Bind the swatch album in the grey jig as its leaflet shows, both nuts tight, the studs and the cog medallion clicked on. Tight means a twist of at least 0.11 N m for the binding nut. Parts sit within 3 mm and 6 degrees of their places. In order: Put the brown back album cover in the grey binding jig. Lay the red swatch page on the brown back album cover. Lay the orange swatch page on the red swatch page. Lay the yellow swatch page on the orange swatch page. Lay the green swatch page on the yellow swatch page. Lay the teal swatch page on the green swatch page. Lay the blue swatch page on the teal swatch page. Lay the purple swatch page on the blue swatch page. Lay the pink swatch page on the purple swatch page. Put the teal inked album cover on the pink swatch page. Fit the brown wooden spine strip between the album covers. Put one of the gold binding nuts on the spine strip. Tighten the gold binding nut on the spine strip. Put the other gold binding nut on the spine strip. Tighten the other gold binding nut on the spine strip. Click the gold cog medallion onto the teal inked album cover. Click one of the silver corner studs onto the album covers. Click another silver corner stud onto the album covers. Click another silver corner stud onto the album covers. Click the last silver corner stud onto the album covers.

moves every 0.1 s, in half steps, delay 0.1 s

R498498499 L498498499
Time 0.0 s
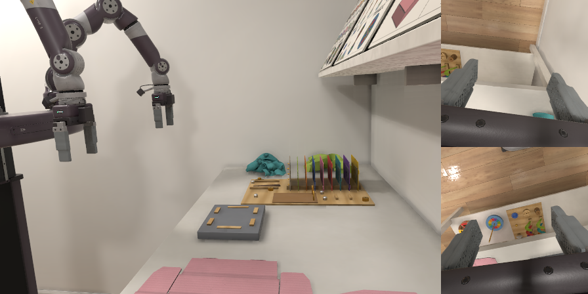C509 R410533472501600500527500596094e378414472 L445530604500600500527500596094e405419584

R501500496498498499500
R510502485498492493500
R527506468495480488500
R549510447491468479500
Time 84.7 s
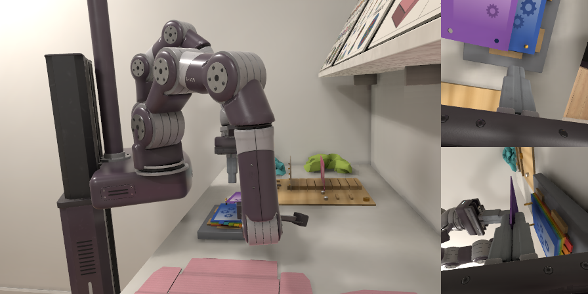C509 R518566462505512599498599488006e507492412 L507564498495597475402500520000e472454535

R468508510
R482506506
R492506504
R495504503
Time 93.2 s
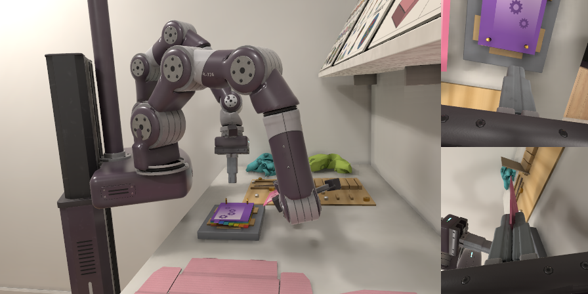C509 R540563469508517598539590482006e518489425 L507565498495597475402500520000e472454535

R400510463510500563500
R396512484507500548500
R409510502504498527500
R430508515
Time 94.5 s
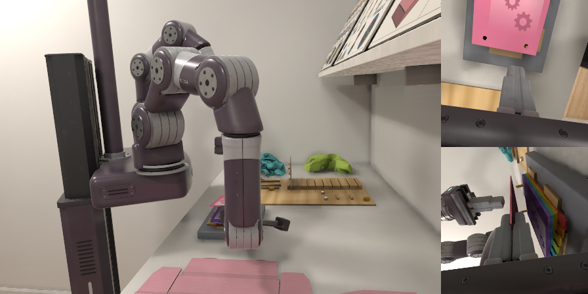C509 R510569464502512599498599488006e505494410 L507564498495597475402500520000e472454535

R496508502
R499506502
R499506502
R499506502
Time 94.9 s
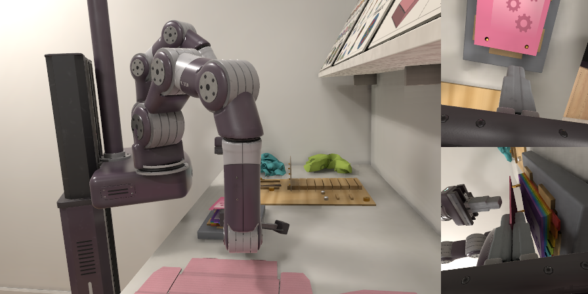C509 R510571464502512599498599488006e505496410 L507564498495597475402500520000e472454535

R499504502
hold
hold
hold
R499500504493500502500
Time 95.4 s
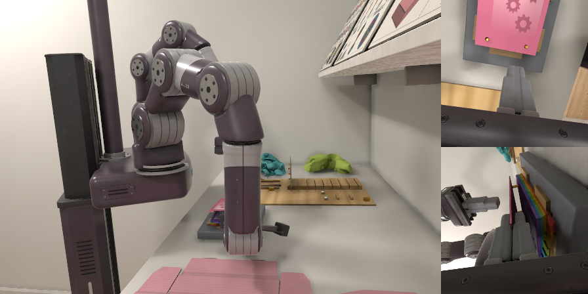C509 R510572464502512599498599488006e505497410 L507564498495597475402500520000e472454535

R499500504486498504500
R500500503487498503500
R499498502494500500515
R499498502497500500506
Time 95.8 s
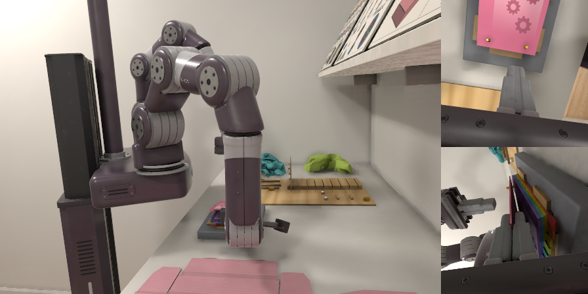C509 R510572464501519598496598481006e505493412 L507564498495597475402500520000e472454535

hold
hold
hold
hold
R494494476
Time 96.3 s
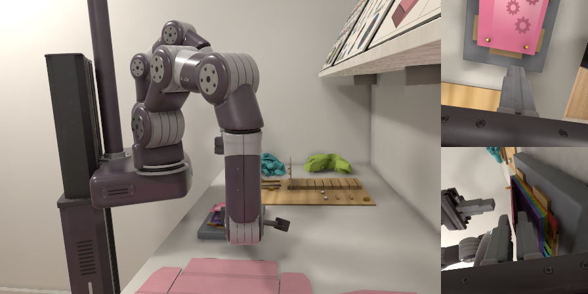C509 R510572464501520598496598480012e505492412 L507564498495597475402500520000e472454535

R490488453
R497482445
R511476449501500498500
R542470475501498490500
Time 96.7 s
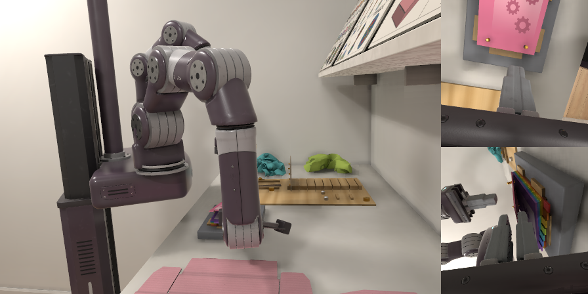C509 R509569455502520598496598480012e502491408 L507564498495597475402500520000e472454535

R569468511498496477500
R573480556495496456500
R563492592493494440500
R556498607491494433500
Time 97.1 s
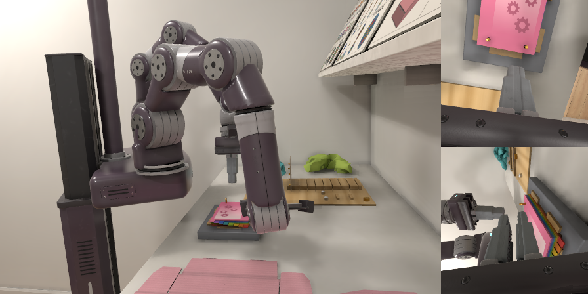C509 R523564460503522598519596478012e507486414 L507565498495597475402500520000e472454535

R556498610491496430500
R555500606493496431500
R556500607493496431508
R556500607493496431500
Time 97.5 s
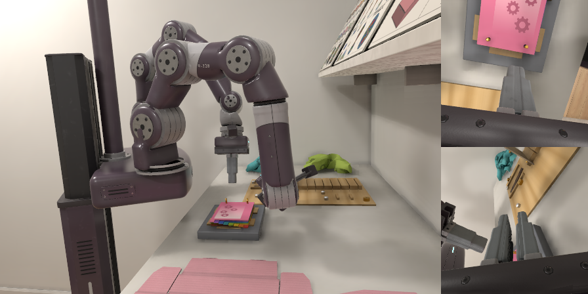C509 R536564484509525597564572476012e516484432 L507565498495597475402500520000e472454535

R553500607491494430500
R552502609493494431500
R549504606493496437500
R543508601492498447500
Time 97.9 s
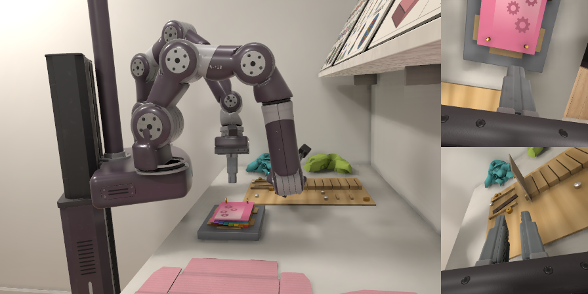C509 R548565507515523596592532478020e521485451 L507565498495597475402500520000e472454535

R532514595495498456500
R523516582496500468500
R514518567496500476500
R506510539
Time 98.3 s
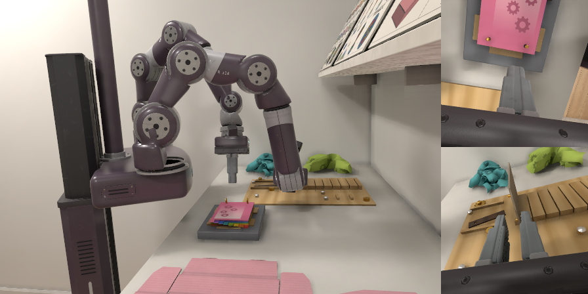C509 R555567526519521596598503479020e523490467 L507565498495597475402500520000e472454535

hold
hold
hold
hold
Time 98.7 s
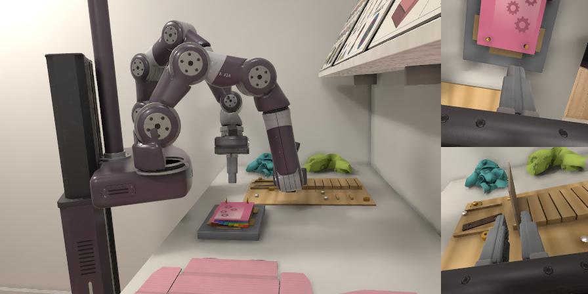C509 R555568529520521596598500479020e523491471 L507565498495597475402500520000e472454535

hold
R505506528
R511512556500500497500
R513514566
R511514561
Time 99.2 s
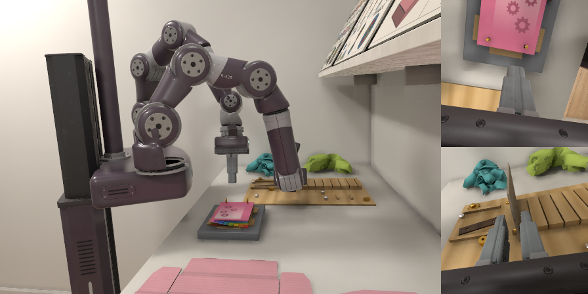C509 R557570537520521596598499480020e523494477 L507565498495597475402500520000e472454535

R505508541
R502502520
hold
hold
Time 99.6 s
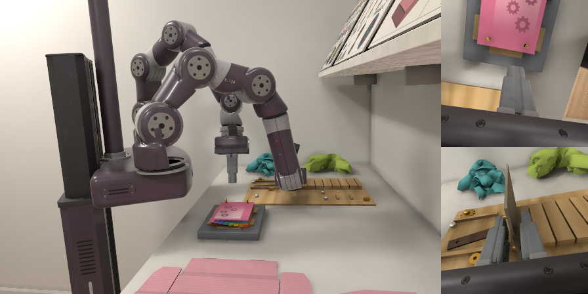C509 R559572544520521596598499479020e523496481 L507565498495597475402500520000e472454535

R497500500500500500480
hold
hold
hold
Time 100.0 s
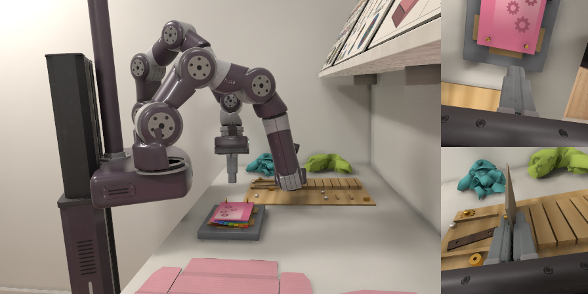C509 R559572544520521596598499479007e523496481 L507564498495597475402500520000e472454535

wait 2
R498476493
R495458481
R487462447
R481478411
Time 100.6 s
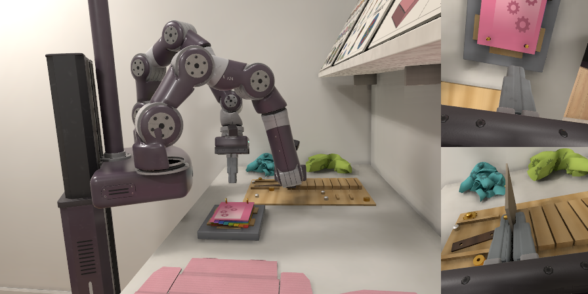C509 R558568543521521596598499479007e522492480 L507565498495597475402500520000e472454535

R476488389
R475492380
R472494378502498501500
R470494381502498507500
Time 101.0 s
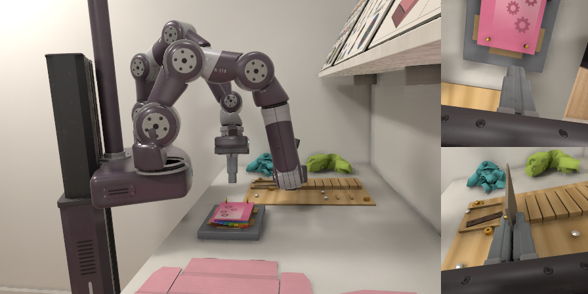C509 R553565517521521595598499479007e521487459 L507565498495597475402500520000e472454535

R460494388504500527500
R453496398507502548500
R449498415510502566500
R449498431512502576500
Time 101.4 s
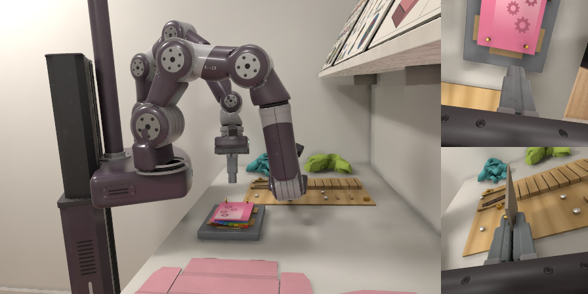C509 R546565495518522596596518478007e518486445 L507564498495597475402500520000e472454535

R447498435513502578500
R447498435511502580500
R447498435511502580500
R446498434511502580500
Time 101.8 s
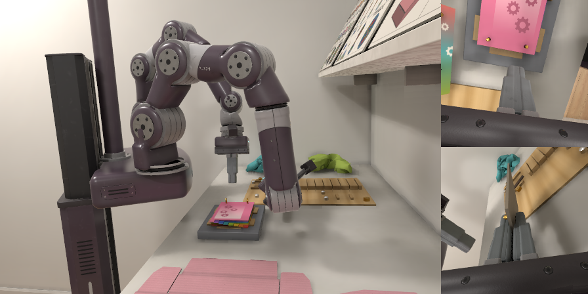C509 R534565478507521597565573479007e515487428 L507565498495597475402500520000e472454535

R446498434513502581500
R445498438513502578500
R429500456508502565500
R417504477507500548500
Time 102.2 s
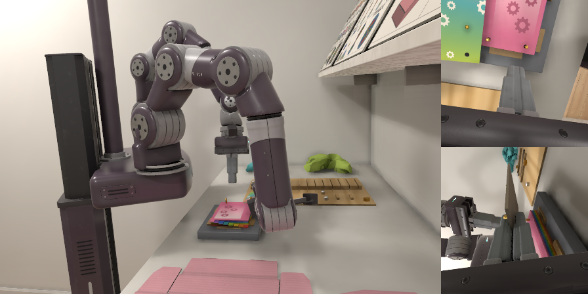C509 R524565466501515599520597485007e512490419 L507564498495597475402500520000e472454535

R423506498504500527500
R437508513
R454508514
R471506510500498500500
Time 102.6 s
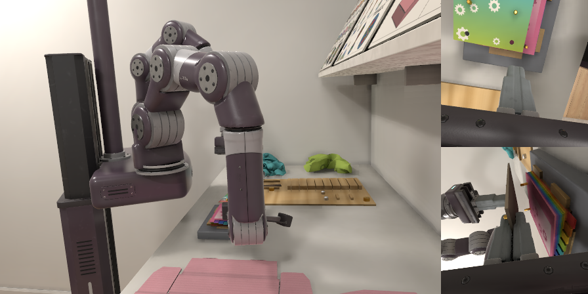C509 R509567464500512599498599488007e504492412 L507564498495597475402500520000e472454535

R485506506
R492506504
hold
hold
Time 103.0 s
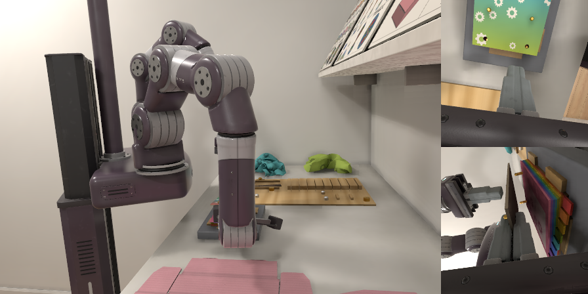C509 R505569465499512599498599488007e503494411 L507564498495597475402500520000e472454535

hold
R497504503
R497510503
R499512502
R499510502
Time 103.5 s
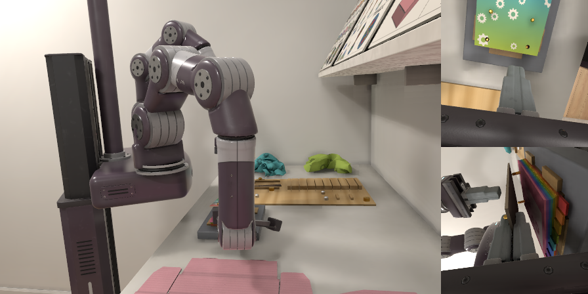C509 R505570465499512599498599488007e503496410 L507564498495597475402500520000e472454535

hold
hold
hold
R499502502497500500500
